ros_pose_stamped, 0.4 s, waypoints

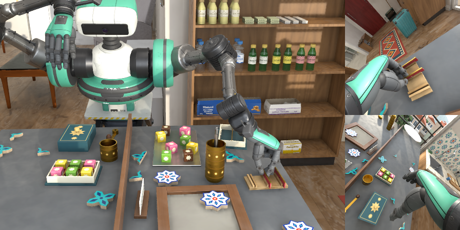R 423 -80 298, 0 0 -100, 100 0 0, 96, tips 15 -12 123, 21 106 124, 4 106 125, -13 107 122, -28 104 102. L 625 508 30, 1 0 -100, 11 -99 0, 0, tips 15 -38 124, 24 -52 126, 6 -53 125, -10 -40 66, -21 -39 60. Base. Camera 1572 255 602, -92 -1 -39, -1 100 0
right_pose: {position: {x: 0.4232, y: -0.0805, z: 0.2982}, orientation: {x: -0.707, y: -0.707, z: 0.000, w: 0.000}}
right_gripper: {position: 0.0960}
right_thumb: {thumb_x: 0.0149, thumb_y: -0.0120, thumb_z: 0.1231}
right_index: {index_x: 0.0211, index_y: 0.1056, index_z: 0.1242}
right_middle: {middle_x: 0.0039, middle_y: 0.1063, middle_z: 0.1253}
right_ring: {ring_x: -0.0125, ring_y: 0.1067, ring_z: 0.1216}
right_little: {little_x: -0.0281, little_y: 0.1044, little_z: 0.1022}
left_pose: {position: {x: 0.6250, y: 0.5081, z: 0.0295}, orientation: {x: -0.998, y: -0.056, z: -0.003, w: 0.002}}
left_gripper: {position: 0.0000}
left_thumb: {thumb_x: 0.0148, thumb_y: -0.0383, thumb_z: 0.1244}
left_index: {index_x: 0.0241, index_y: -0.0522, index_z: 0.1257}
left_middle: {middle_x: 0.0060, middle_y: -0.0535, middle_z: 0.1251}
left_ring: {ring_x: -0.0102, ring_y: -0.0401, ring_z: 0.0658}
left_little: {little_x: -0.0212, little_y: -0.0392, little_z: 0.0596}
base: {forward: 0.0000, left: 0.0000, turn_left: 0.000}

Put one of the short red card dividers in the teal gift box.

right_pose: {position: {x: 0.4232, y: -0.0805, z: 0.2983}, orientation: {x: -0.707, y: -0.707, z: 0.000, w: 0.000}}
left_pose: {position: {x: 0.6244, y: 0.5080, z: 0.0327}, orientation: {x: -0.998, y: -0.056, z: -0.003, w: 0.002}}
left_thumb: {thumb_x: 0.0158, thumb_y: -0.0502, thumb_z: 0.1201}
left_index: {index_x: 0.0225, index_y: -0.0457, index_z: 0.1238}
left_middle: {middle_x: 0.0060, middle_y: -0.0496, middle_z: 0.1231}
left_ring: {ring_x: -0.0102, ring_y: -0.0400, ring_z: 0.0605}
left_little: {little_x: -0.0203, little_y: -0.0403, little_z: 0.0544}
base: {forward: -0.0001, left: 0.0002, turn_left: 0.000}
